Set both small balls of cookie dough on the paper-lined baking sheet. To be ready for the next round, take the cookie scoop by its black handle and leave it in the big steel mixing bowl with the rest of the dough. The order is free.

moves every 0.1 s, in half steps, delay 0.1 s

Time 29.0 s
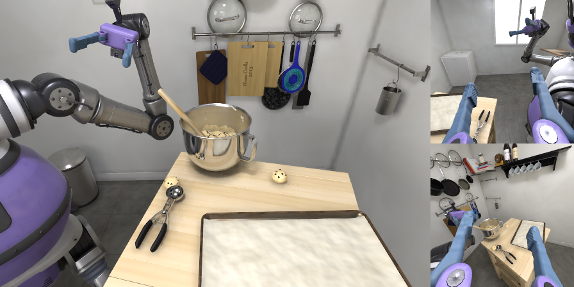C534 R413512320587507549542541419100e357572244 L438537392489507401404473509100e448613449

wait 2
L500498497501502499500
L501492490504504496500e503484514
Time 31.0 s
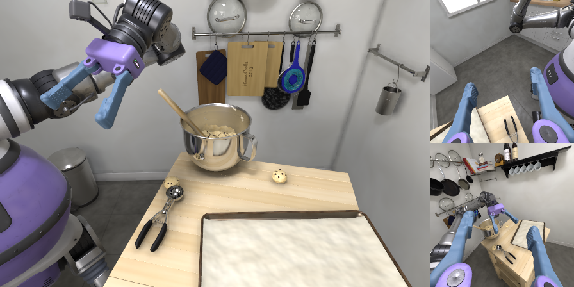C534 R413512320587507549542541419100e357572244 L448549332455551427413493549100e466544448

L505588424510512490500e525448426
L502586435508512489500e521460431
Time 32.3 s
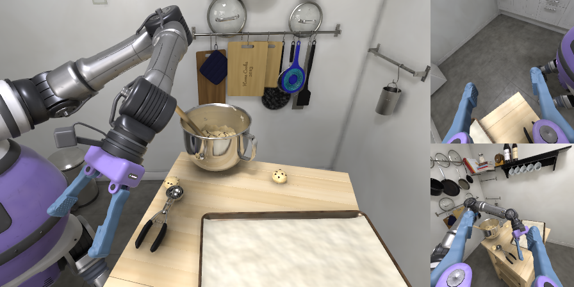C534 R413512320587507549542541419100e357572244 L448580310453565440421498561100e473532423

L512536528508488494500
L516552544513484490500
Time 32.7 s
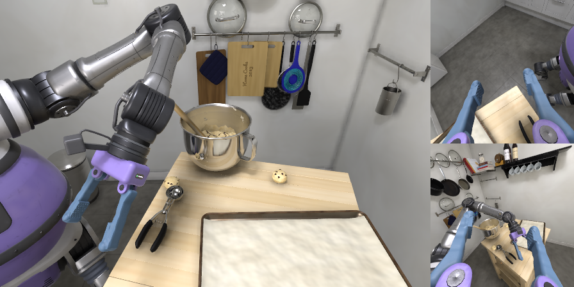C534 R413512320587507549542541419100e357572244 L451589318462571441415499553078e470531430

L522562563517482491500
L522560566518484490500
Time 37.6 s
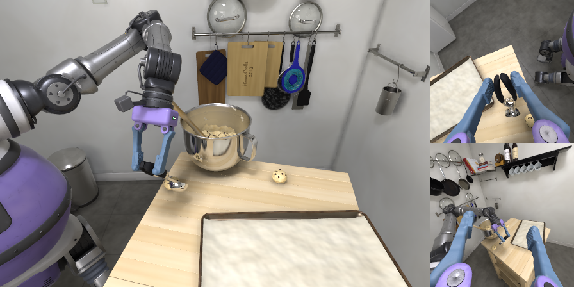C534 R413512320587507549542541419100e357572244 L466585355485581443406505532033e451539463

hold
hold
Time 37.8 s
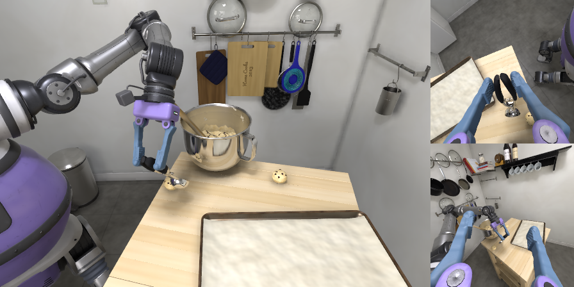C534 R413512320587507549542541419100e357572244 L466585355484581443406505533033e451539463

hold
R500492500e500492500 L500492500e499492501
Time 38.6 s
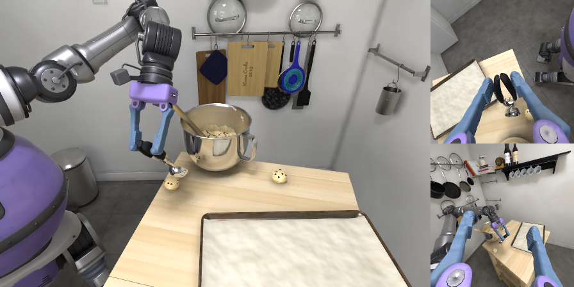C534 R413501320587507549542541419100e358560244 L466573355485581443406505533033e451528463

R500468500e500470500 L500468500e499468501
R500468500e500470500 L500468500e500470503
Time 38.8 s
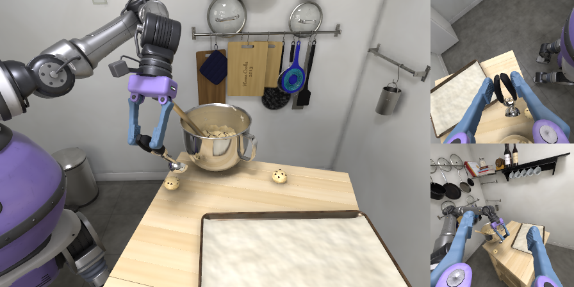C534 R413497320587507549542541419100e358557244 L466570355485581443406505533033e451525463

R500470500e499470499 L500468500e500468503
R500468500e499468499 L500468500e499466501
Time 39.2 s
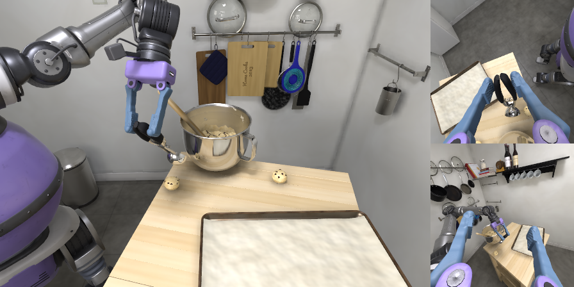C534 R413490320587507549542541419100e358550244 L466563355485581443406505533033e451518463

R500468500e500468500 L500468500e500468503
R500470500e500470500 L500470500e500464503
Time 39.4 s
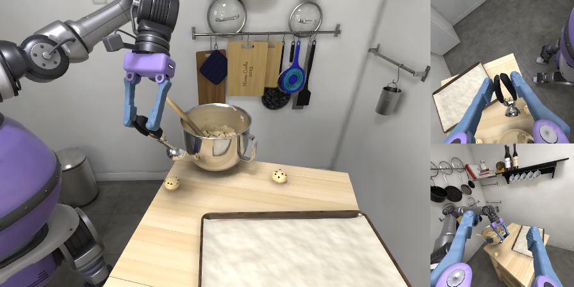C534 R413487320587507549542541419100e358546244 L466559355485581443406505533033e451514463

R500482500e497482500 L500482500e500470503
hold
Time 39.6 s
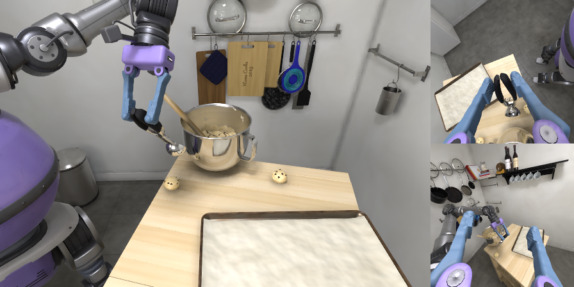C534 R413484320587507549542541419100e357544244 L466557355485581443406505533033e451511463

L500500500
hold
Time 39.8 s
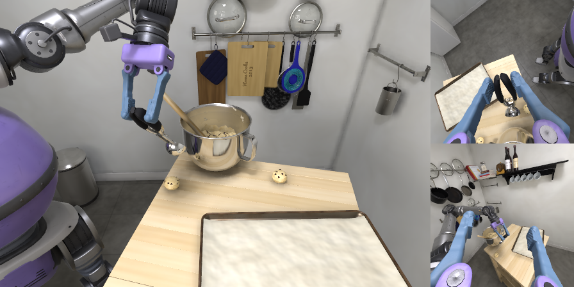C534 R413485320587507549542541419100e357544244 L466557355484581443406505533033e451511463

hold
hold
L509484511499498499490
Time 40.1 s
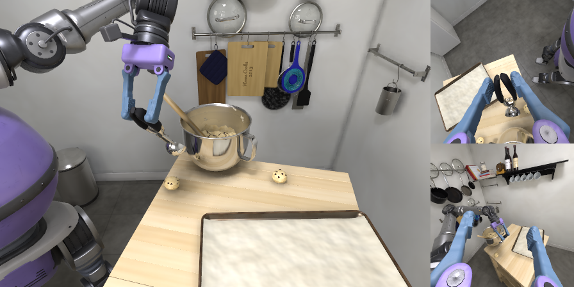C534 R413484320587507549542541419100e357544244 L466557355485581443406505533033e451511463

L519470527
L527462538
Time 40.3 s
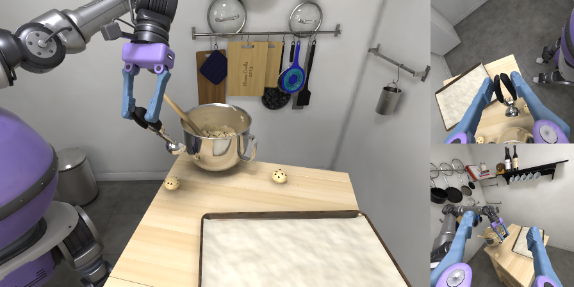C534 R413484320587507549542541419100e357544244 L467555357486581443405506532033e448510465

L533460546500500497500
L541460558499498496500
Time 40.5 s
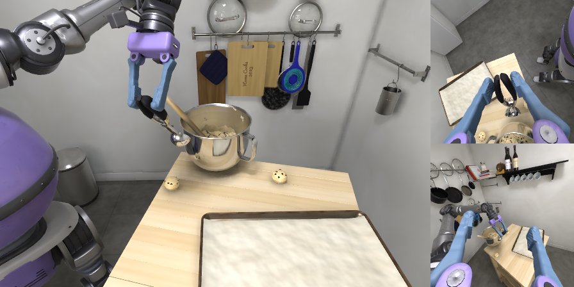C534 R413484320587507549542541419100e357544244 L470550361486580442405506532033e445510467

L547464566499498496500
L553472577501498496500
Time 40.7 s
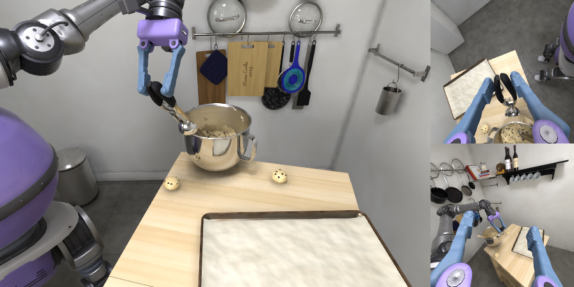C534 R413484320587507549542541419100e357544244 L475546368488580441405508531033e441510470

L559482586501498496500e463490517
L563498590500498494500
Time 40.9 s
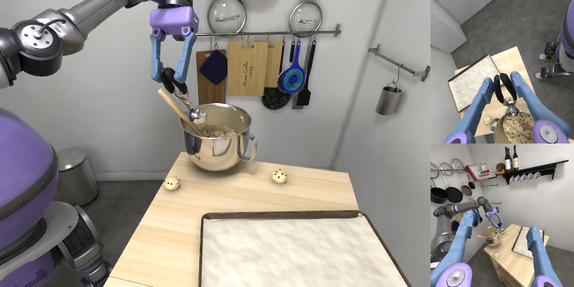C534 R413484320587507549542541419100e357544244 L481543377489580441405509530033e437509472

L560518587500498494500
L553546577501498496500
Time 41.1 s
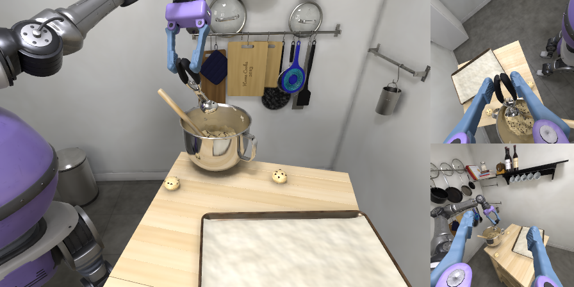C534 R413484320587507549542541419100e357544244 L488544386491580441405511529033e434510474

L544572563503498497500
L530592541503498497500
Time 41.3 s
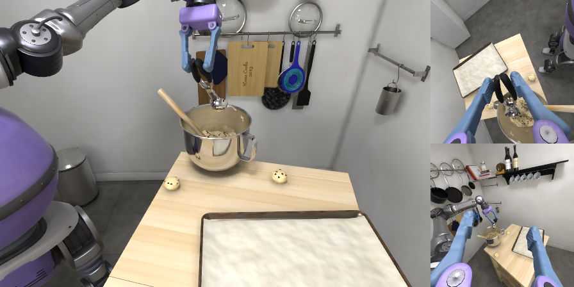C534 R413484320587507549542541419100e357544244 L494550394493580440405512529033e433511475

L516602521
L507606507504498499500
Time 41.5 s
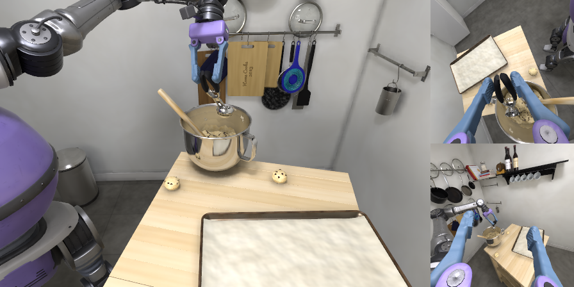C534 R413484320587507549542541419100e357544244 L496560398493580441405513528033e433512475

L504602501508498497500
L501588493513498496500
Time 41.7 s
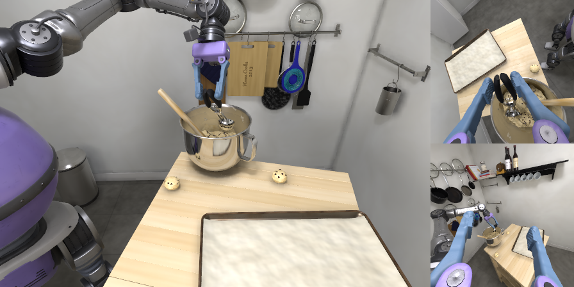C534 R413484320587507549542541419100e357544244 L497572399494581442405513528033e435514474

L497570486517498494500
L497550483520498494500
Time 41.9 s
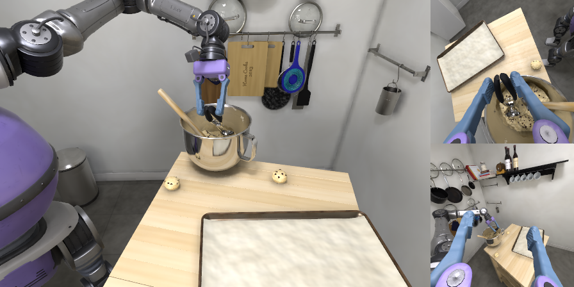C534 R413484320587507549542541419100e357544244 L497581398496584446405513528033e438514473

L497532483520498494500
L498520484517498494500
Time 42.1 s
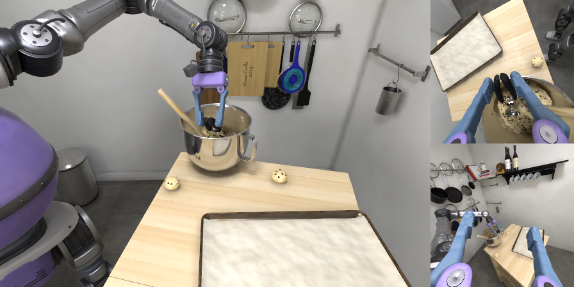C534 R413484320587507549542541419100e357544244 L497586396498588453405513528033e441513471

L498514487513498496500
L499508493508498497500
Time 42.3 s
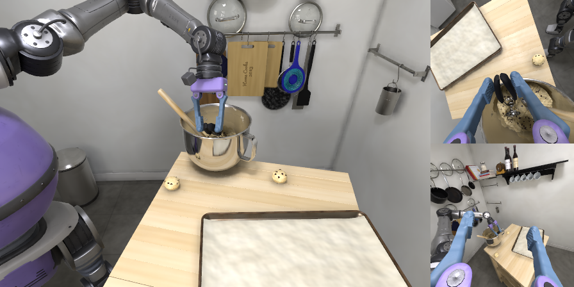C534 R413484320587507549542541419100e357544244 L497588394500591458405513528033e443513470

L499506496504498499500
hold
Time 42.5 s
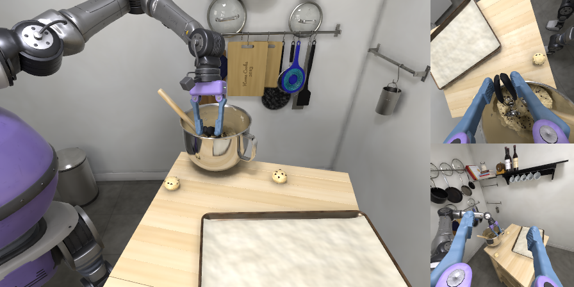C534 R413484320587507549542541419100e357544244 L497589393501592461405513528033e443513470

hold
hold
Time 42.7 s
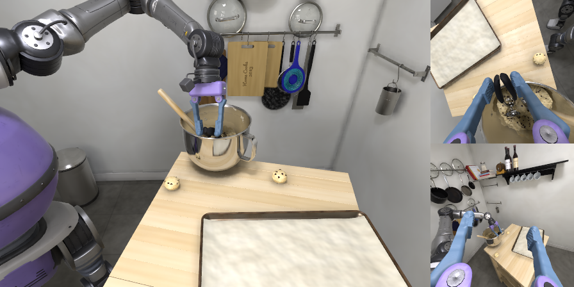C534 R413484320587507549542541419100e357544244 L496589393502592461405514528033e443513470

L500502500501500501540
L500502500501500501540
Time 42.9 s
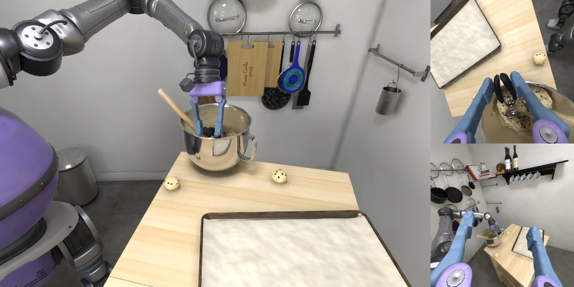C534 R413484320587507549542541419100e357544244 L496590393502592461405513528033e443513470

L501500499500500500540
L500500497500500500530
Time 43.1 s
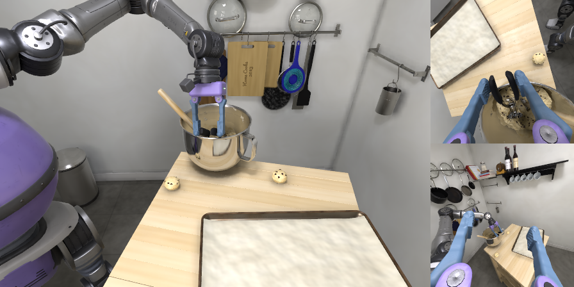C534 R413484320587507549542541419100e357544244 L497590393501592462405513528071e443514470

hold
hold
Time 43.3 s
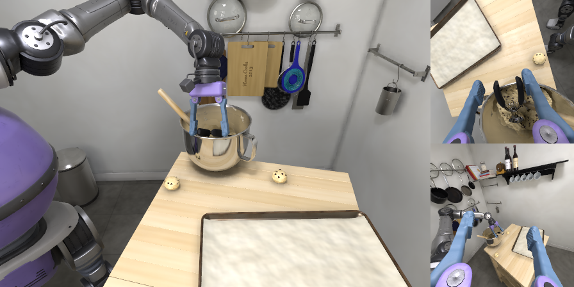C534 R413484320587507549542541419100e357544244 L496590393501592462405513528073e444514470

hold
hold
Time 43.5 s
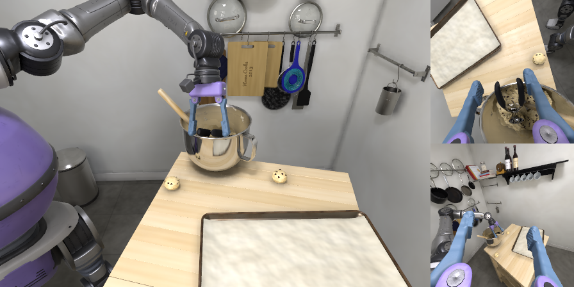C534 R413484320587507549542541419100e357544244 L496590393501592462405513528078e444514470

L501496501
L500478508
L499456516
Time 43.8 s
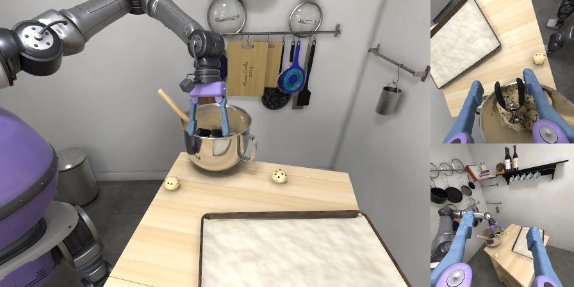C534 R413484320587507549542541419100e357544244 L496589393501592462405513528078e443513470

L497430523
L500412528
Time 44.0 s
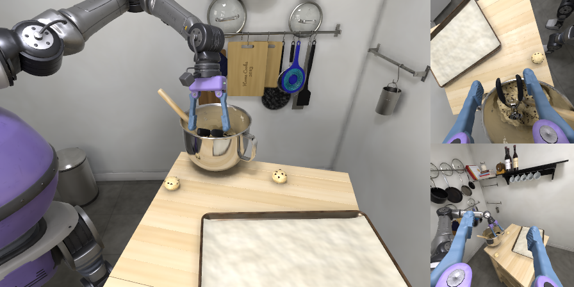C534 R413484320587507549542541419100e357544244 L496583395501592462405513528078e439510471

L500406531
L499408530
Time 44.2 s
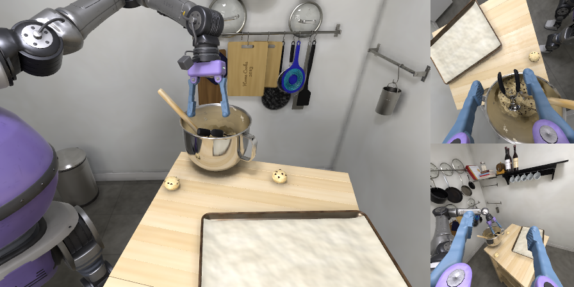C534 R413484320587507549542541419100e357544244 L496573399502592462405513528078e435508472

L499424524
L500446517
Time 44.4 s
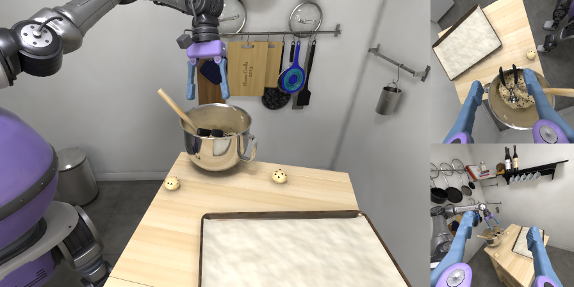C534 R413484320587507549542541419100e357544244 L496563402502592462405513528078e432506473

L500474508
L501492504
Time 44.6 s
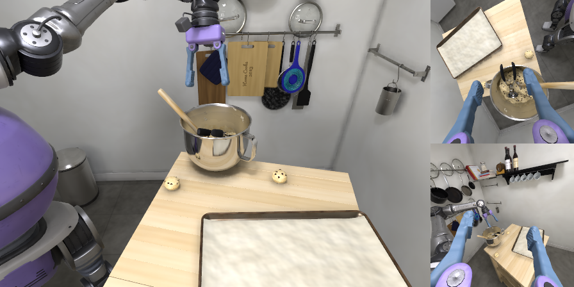C534 R413484320587507549542541419100e357544244 L496558403502592462405513528078e432506473

hold
hold
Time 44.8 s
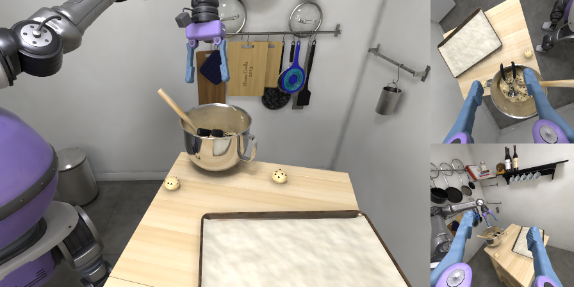C534 R413484320587507549542541419100e357544244 L496557404501592462405513528078e431506473

hold
L501500496497500500500
L506502489490498501500
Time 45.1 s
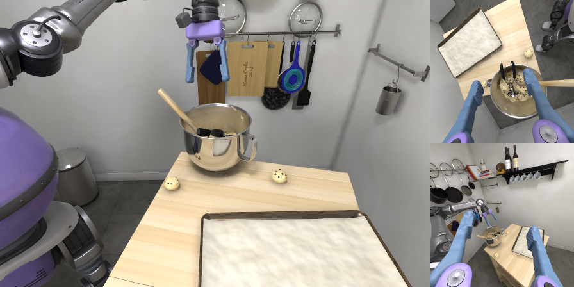C534 R413484320587507549542541419100e357544244 L496557404501592462405513528078e432506473

L513502479483494503500
L520500469476490504500e510512501
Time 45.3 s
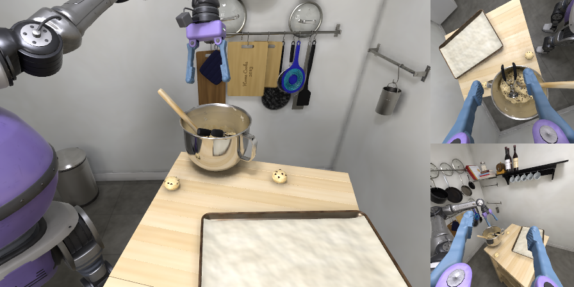C534 R413484320587507549542541419100e357544244 L497558402501590457404514526078e433508474

L527498459468484505500e511512500
L536496452460480506500e516524501
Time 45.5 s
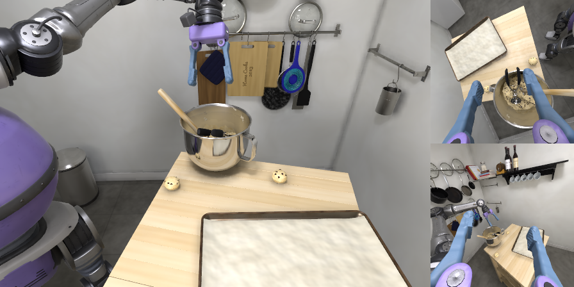C534 R413484320587507549542541419100e357544244 L499558398502586448403514520078e434509474

L548494449455476509500e523538503
L562490449448468510500e525538500
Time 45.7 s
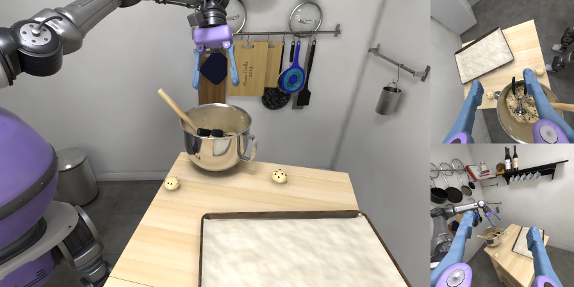C534 R413484320587507549542541419100e357544244 L504557392504576436401514510078e437513474

L576488451445462513500e528540497
L590488460445454516500e531544494
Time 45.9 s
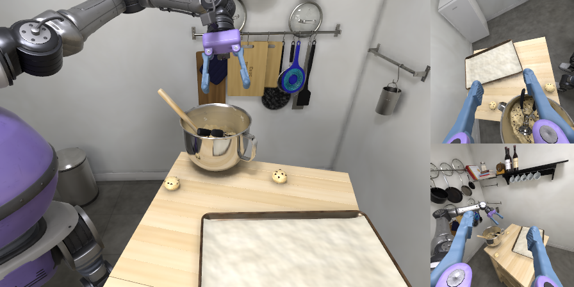C534 R413484320587507549542541419100e357544244 L511556387510562422401509495078e440517473

L606494469444448520500e531544491
L619506485445442522500
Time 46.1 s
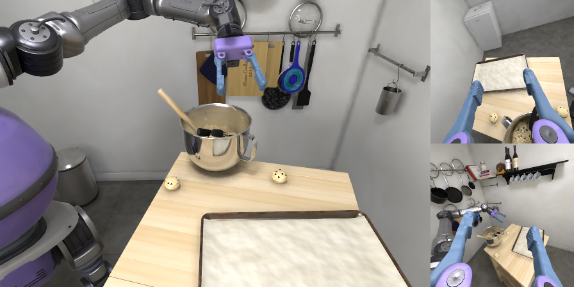C534 R413484320587507549542541419100e357544244 L522555383521546414403499476078e444522472

L629522500449434526500
L633542516455430531500
